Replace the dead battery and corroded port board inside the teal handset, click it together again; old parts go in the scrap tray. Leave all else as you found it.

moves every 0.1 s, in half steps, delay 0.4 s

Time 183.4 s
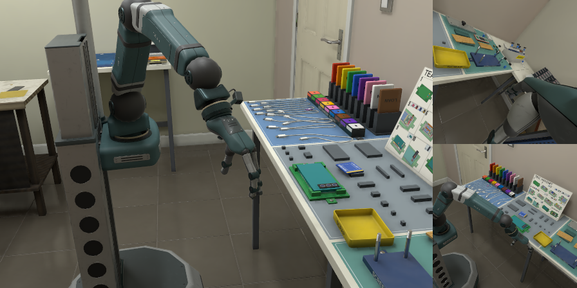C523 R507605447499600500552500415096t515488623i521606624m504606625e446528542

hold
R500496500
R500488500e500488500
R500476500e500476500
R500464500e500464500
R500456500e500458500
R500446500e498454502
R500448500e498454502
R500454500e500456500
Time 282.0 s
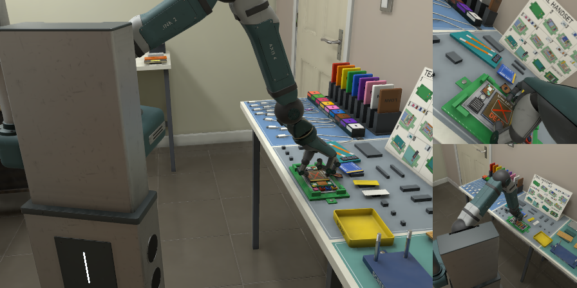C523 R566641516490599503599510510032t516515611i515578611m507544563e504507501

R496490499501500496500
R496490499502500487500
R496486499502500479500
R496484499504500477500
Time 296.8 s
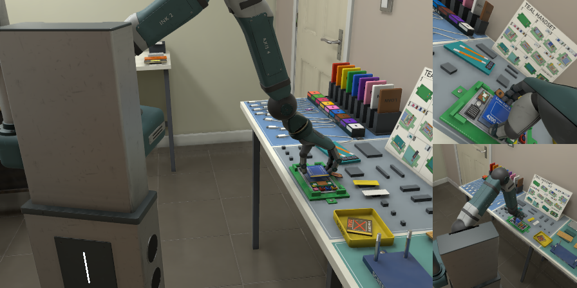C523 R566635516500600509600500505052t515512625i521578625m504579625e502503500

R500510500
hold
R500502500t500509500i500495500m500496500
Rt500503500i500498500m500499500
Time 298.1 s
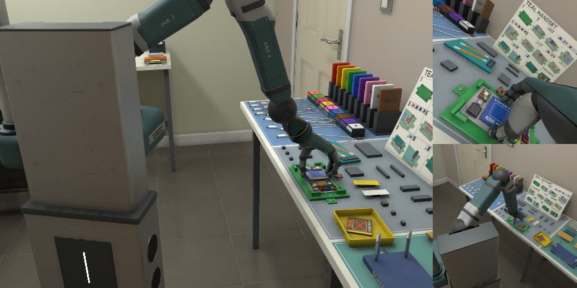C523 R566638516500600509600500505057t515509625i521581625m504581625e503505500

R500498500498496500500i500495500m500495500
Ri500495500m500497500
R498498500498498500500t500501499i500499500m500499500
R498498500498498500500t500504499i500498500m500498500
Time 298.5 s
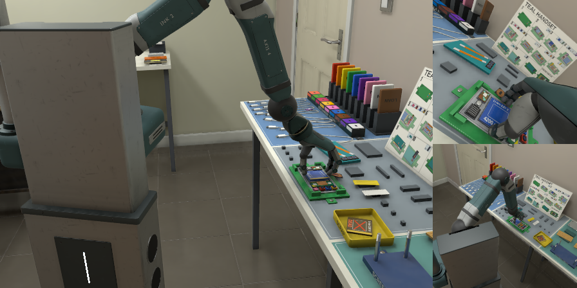C523 R566636516499600508600500506049t515513625i521578625m504577625e502504500

R498498500498496498500t501508498i500496499m500496499
hold
R498498500498498500500
R498498500498498500500t499495501i500502501m500497499
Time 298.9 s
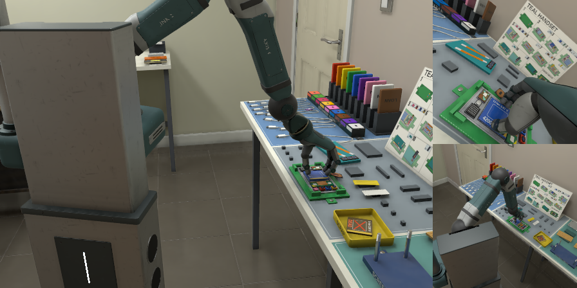C523 R566635516499600507600500508036t515522625i521572625m504574626e502503500

R498496500498496500500
hold
R500498500498498500500
R500498500498498500500
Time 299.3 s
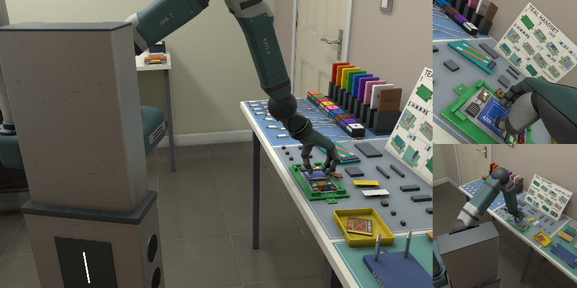C523 R566635516500600506600500510027t516529623i521569624m504574626e502503500

R500498500498496498500
hold
R498504500
R500510500
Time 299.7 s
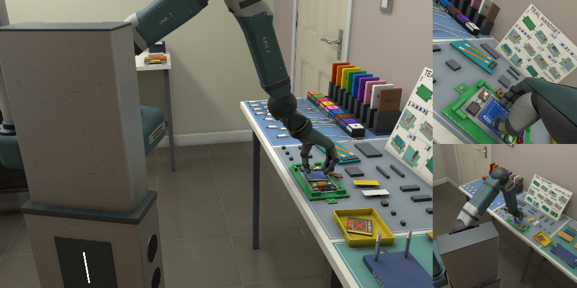C523 R566635516499600504599500511033t515523624i521571625m504571625e501503500

R500512500
R500512500
R500512500
R498514500t500493501i500506500m500507501
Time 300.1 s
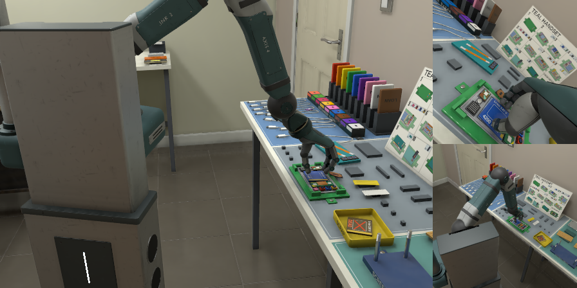C523 R566635516500600503599500513033t515523624i521571625m504571625e501503500

R498504500t500490501i500510500m500510501
R498492500t500488500i500511499m501511500
R498482500t501489500i500504500
R500474500t500497500m500501500
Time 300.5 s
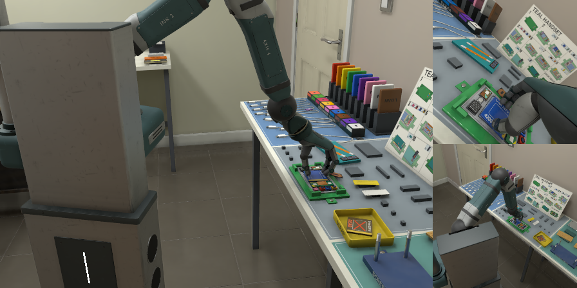C523 R566636516500600503599499513033t515523624i521571625m504571625e502504501

R500482500t500502500i500498500m500498500
hold
Ri500499500
hold
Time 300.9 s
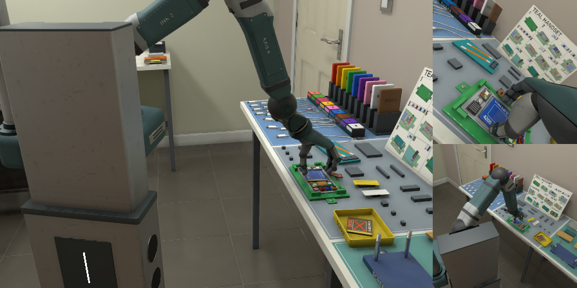C523 R566635516500600503599500513054t515512624i521581625m504581625e501502501

Rt500501500
Rt500498501i499504501m500495498
Rt500490501i498512501m500482489
Rt500481500i496519500m501470471
Rt500479499i495518499m502470458
Rt500483498i496514498m502484464
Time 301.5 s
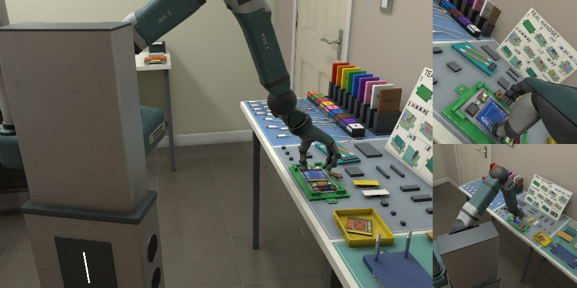C523 R566632516500600503599500513051t515514624i521579625m504580625e500501500

Ri498508498m501494478
hold
Rm500499496
Rt500505501i500495501
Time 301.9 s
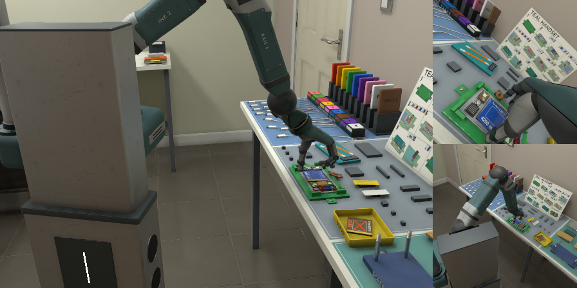C523 R566633516500600503599500513062t515497625i517598626m505550598e500501500

R500508498t500515501i500489502
R500516498502502502500t500515499i500485500
R502518498502504502500t500513496i500487495
R502516498502504500500t500510490i500488489
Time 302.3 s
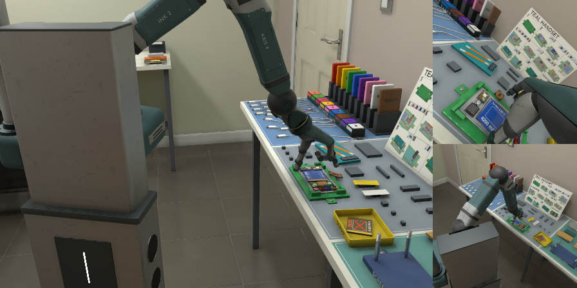C523 R566633516500600503599500513071t515488623i515605624m506544575e500501500

R500510498502502500500t500504494i500495492
Rt500502495i500496492
Rt500502497i499500500
Rt500505498i500496500m500500499
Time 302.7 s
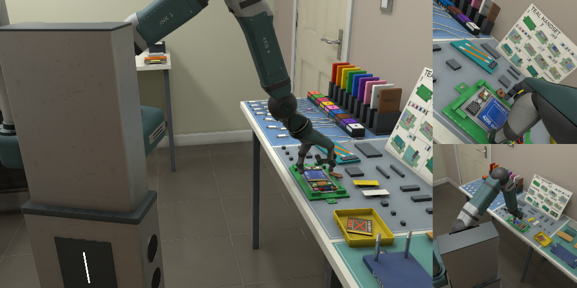C523 R566635516499600504599500511045t515506622i516587623m506544575e501503500

Rt500503496i500499498m500500499
Rt500503500i501496498
Rt500505500i500494498m500500497
Rt500499498i500501499m500500501
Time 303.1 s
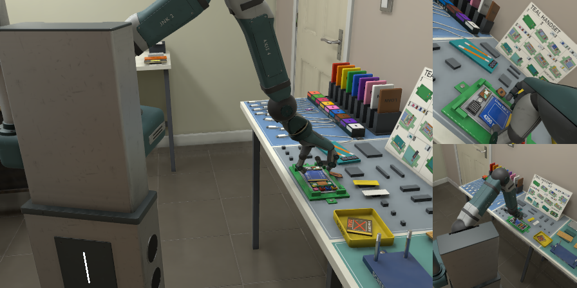C523 R566636516499600505599500511038t515510615i515583615m506544575e502504500

Rt500500499i500501499m500500501
Rt500502499i500499499m500500499
Rt500498499i500502500m500500501
Rm500500501
hold
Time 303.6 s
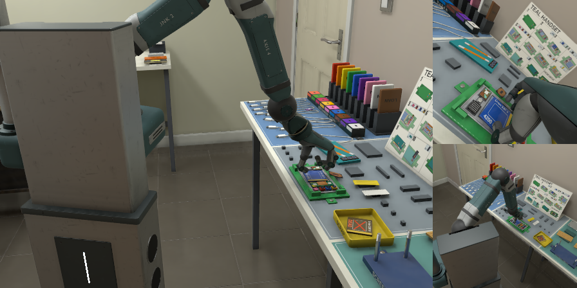C523 R566636516499600505599500511030t515516613i515577613m506544572e502504500

hold
R498504500502504500500
R498508498506508501500
R495512497508512501500
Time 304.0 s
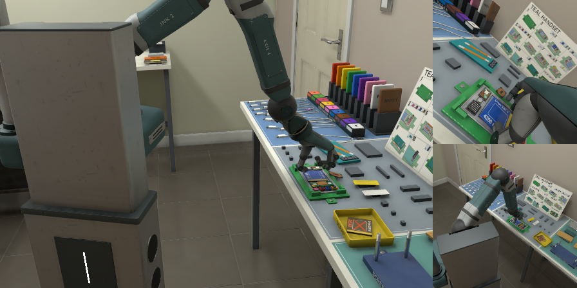C523 R566636516499600505599500511034t515513611i516580612m506544574e502504500

R495514497508512501500
R496516499506508501500
R500516498
R500512498
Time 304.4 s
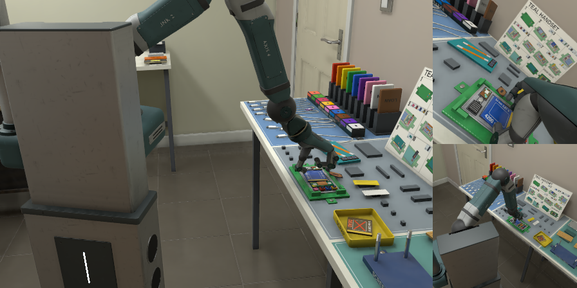C523 R566637516499600507600500507035t515512611i516581612m506544574e502504500

hold
R500502500
Rt501505495
hold
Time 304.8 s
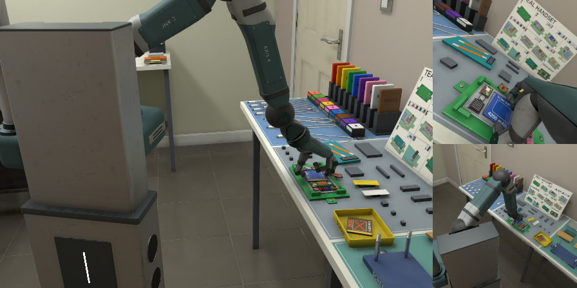C523 R565641515499599511600500502035t515512611i516581612m506544574e504506500

Rt499500500
Rt499501502i500495499m500500499
Rm500500498
Rt500504499i500495497m500500497
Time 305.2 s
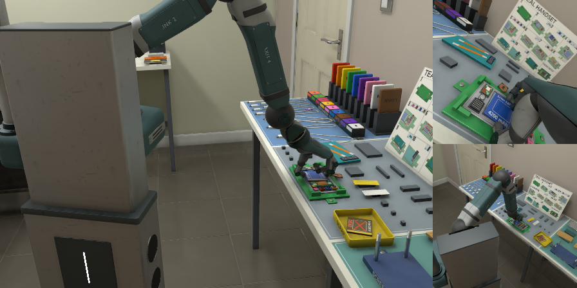C523 R565641515500599511600500502033t516514609i516581612m506544574e504507500

hold
Rm500500498
Ri500497500
hold
hold
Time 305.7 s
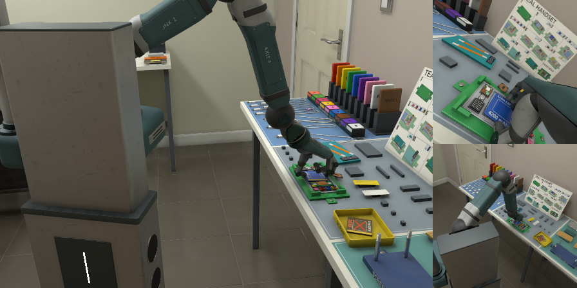C523 R565641515500599511600500502032t515514610i515579611m506544573e504507500

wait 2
R500500500
R500498500500500502500
R500498500501500504500
R500498500501500504500
R500498500499500504500t500504500i501496499m500500499
R500498500499500504500i501495498
R502496500499500504500t500505499
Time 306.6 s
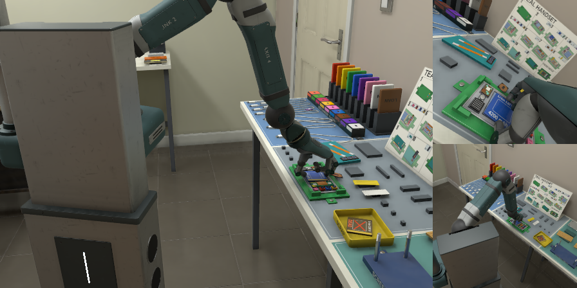C523 R565641515499599511600501502031t515515609i515579611m506544571e504507500

R502496500499500506500t500506499i500494499m500500499
R502494500t500507499
R500492500i501493498m500500498
R498488500502500498500t500508498
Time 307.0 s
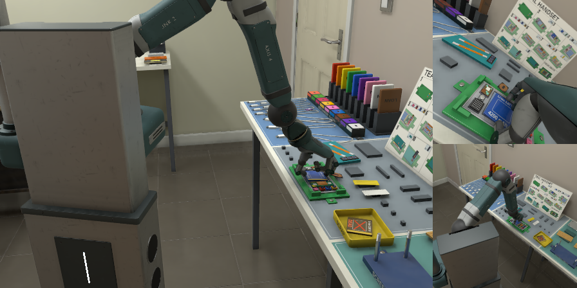C523 R565640515496599510600504502031t515515609i516579610m506544570e504506500

R498486500501500496500t500509498i501491497
R500482500501500494500
R500482500501500494500t501510498i502490497m500500499
R498486500501500494500
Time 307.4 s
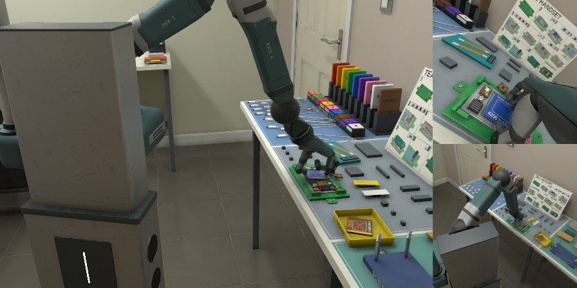C523 R565639515493599510600506502031t515515609i515579611m506544569e503505500

R500490500t501511498i502489497m500500498
Rt501512497
R500498500t501513497i501488496
hold
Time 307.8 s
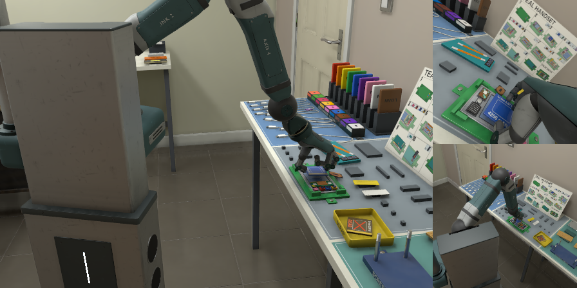C523 R565636515497599511600503502031t515515609i515579610m506544568e502503500

Rt501514497i502486496m500501499
hold
R500504502498498498500t501515496i502485495m500501499
R500508502496494499500
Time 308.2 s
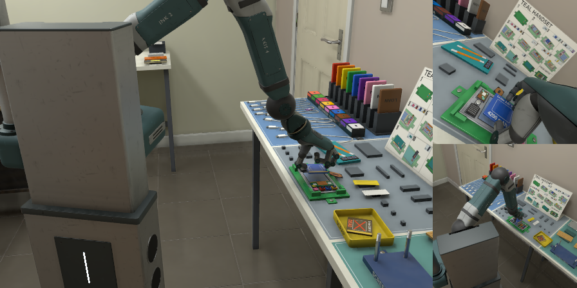C523 R565635515499599511600501502031t516515609i516579610m506544566e501502500

R503512504494490499500t501517496i502484495m500500499
R505514503494490499500
R505512503494490499500
R503510504496492499500
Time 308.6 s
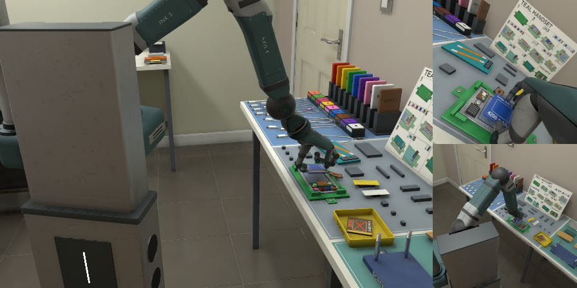C523 R565635515499599510600501502031t516515609i516579610m506545565e501502500

hold
Ri502483494m500500499
R500498500500500500500
hold
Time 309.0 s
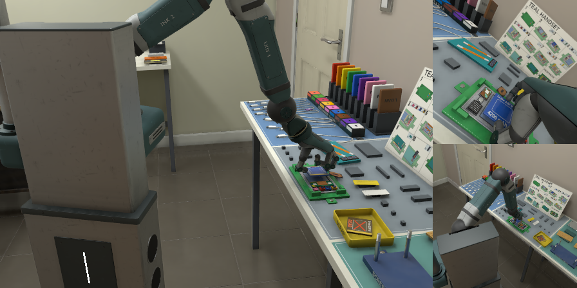C523 R566638516499600506600500509031t516515609i516579610m506545564e503505500

R500500500
R500506500
R500510498498498500500
R500512498
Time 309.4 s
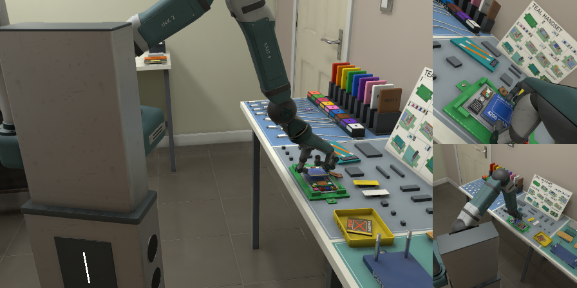C523 R566638516499600505599500511031t516515609i516578610m506545563e503505501

R500510500
R498508500
R500510500
R500512500
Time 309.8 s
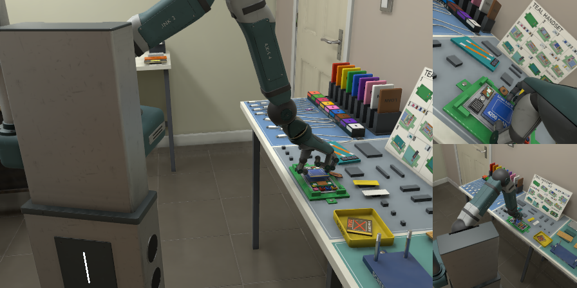C523 R566639516499600504599500511031t516515609i516578610m506545563e504506501

Rt500514497i502487497
R498510500t500505499i501496499
R498508500t500499501i500501502
R498496500
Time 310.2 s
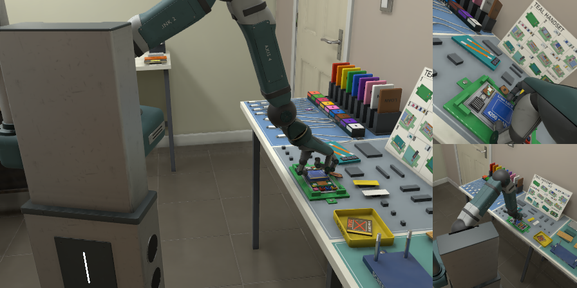C523 R566640516500600504599500512032t516515609i516578610m506545563e504507501

R498484500t499500502
R500476500t500500501
R500474500t500499501i500501501m500499504
R500482500i500502501m500500506
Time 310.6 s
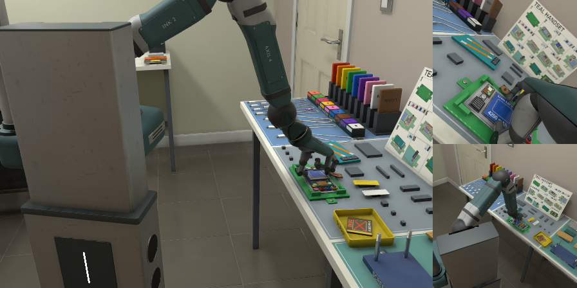C523 R566641516500600504599500512032t516515609i516578610m506545563e504507501

Rt500498501m500500506
Rm500500506
Rm500499505
Rt501505495i501495495m500499504
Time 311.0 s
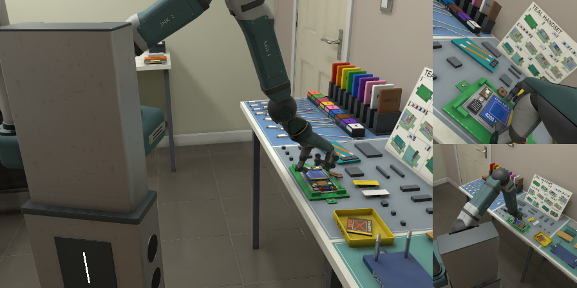C523 R566636516499600504599500512033t516514611i516579612m506544564e502504500

R501502496t500506498i500499500
R503506491t499507499i500494499m500500499
R502506489t500503498i501492498m500500501
R502506489500502500500t501505497
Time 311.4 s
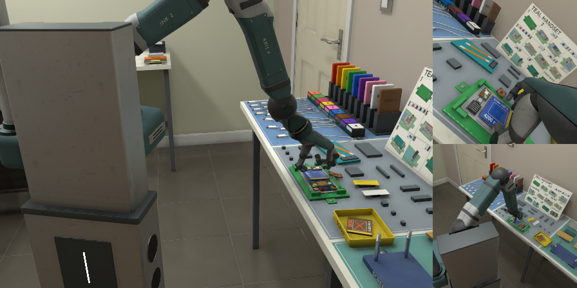C523 R566636516499600504599500512035t516512612i516581613m506544572e502503500

R502506487t500499500i500501500m500500501
R502508487498500498500t501512496i501491496m500500497
R502508489t500502499i500499499m500501500
R503506491t501502499m500500501
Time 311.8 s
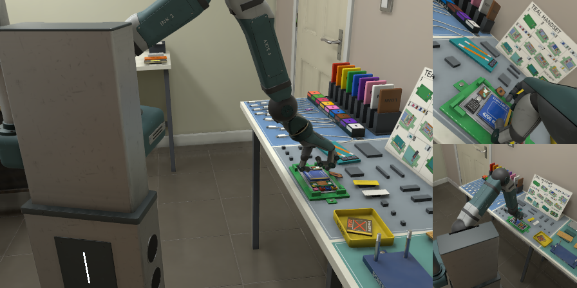C523 R566636515499600504599500511025t515519609i516575610m506543573e502504500

R501502494
R499502496
R500506498
R500512500
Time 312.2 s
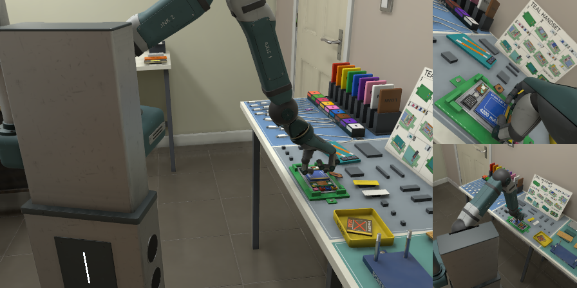C523 R567638512500600503599500511014t516527606i517567607m506543572e503505499

R500516500
R500518500
R500516502
R500514502
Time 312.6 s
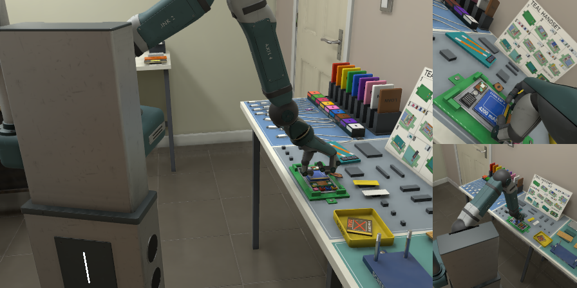C523 R567639511500600502599500511018t517524607i517570607m506543574e504506499

R499506506i500499500m500500499
R497498509502500502500t500503500i500497500m500500497
R498486513t501503500
R498474514t501503500m500500497
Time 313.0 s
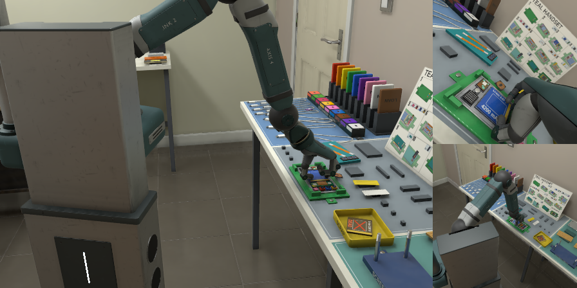C523 R567641511500600502599499511018t517523606i517570607m506543574e505508499

R498472513502500500500t500498501i499503501m500500502
R498482511
R499490506
Rt500499500i500501500
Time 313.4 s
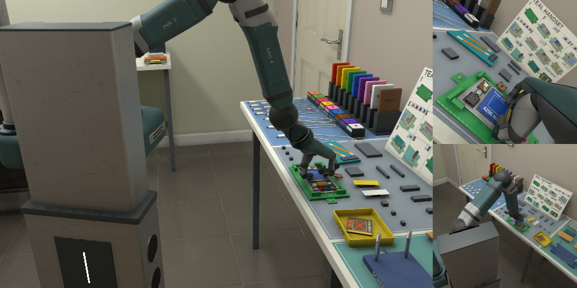C523 R567641513500600503599500511015t517525606i517567607m506543572e505507499

hold
hold
R501508504500500500500
R499516506
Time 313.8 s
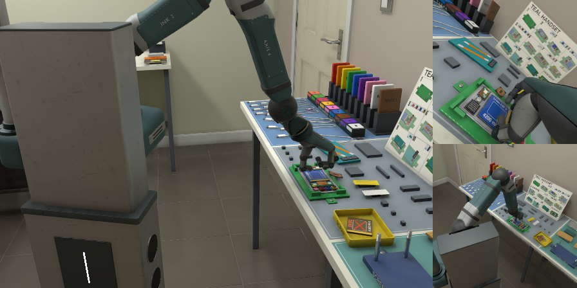C523 R566636515500600504599500511018t517524607i517570608m506543574e502504500

R499522506502500500500
R499522506
R499522504
R499520504
R500518502
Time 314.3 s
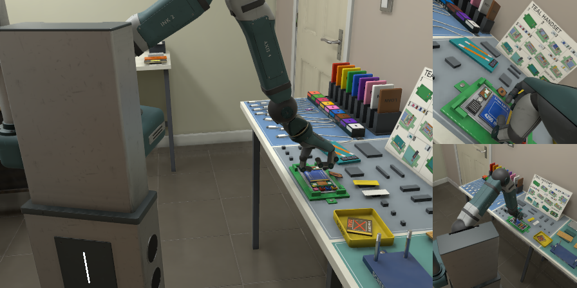C523 R566638516499600504599500511018t517524607i517570607m506543574e503505501

R500522502500500502500i500500501
R500524500
Ri500500502
hold
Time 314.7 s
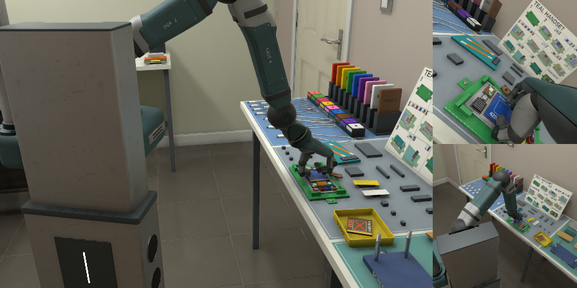C523 R566641517500600505599499511018t517524606i517570607m506543574e505508501

Rt501499502
Rt501499503i499501503
hold
Ri499502503
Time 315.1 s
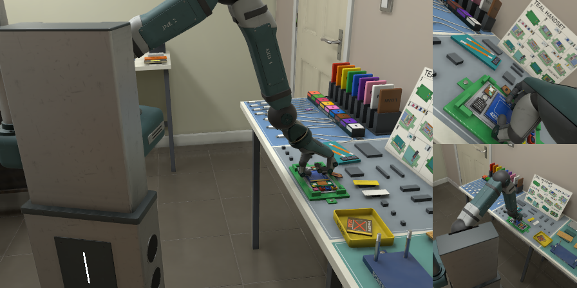C523 R566642517500600505599500510017t517524605i517569606m506543574e505509501

Rt501499503i499502503
hold
R498518500i499503504
R498510500
R496498501t502498503
R496484501i499504503
R498474500t501499501i499504502
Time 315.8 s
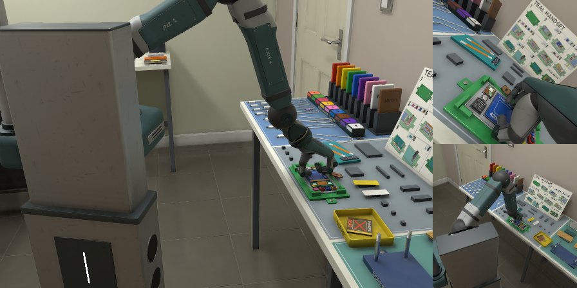C523 R566642517500600505599500511017t516524606i517569607m506543574e505508501

R500472500t499501499i500500499
R500482500t499501498i501498498
Ri501498497
hold
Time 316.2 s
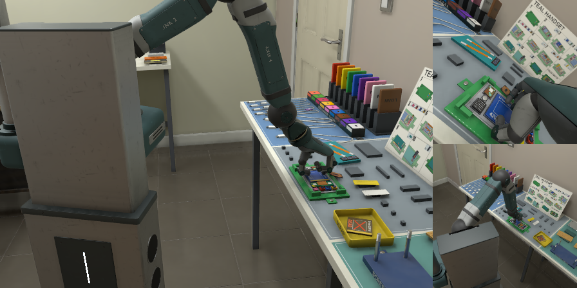C523 R566640517499600505599500511019t518523608i516571610m506543574e504507501

R500500500
hold
R501500506
R505502515502500500500
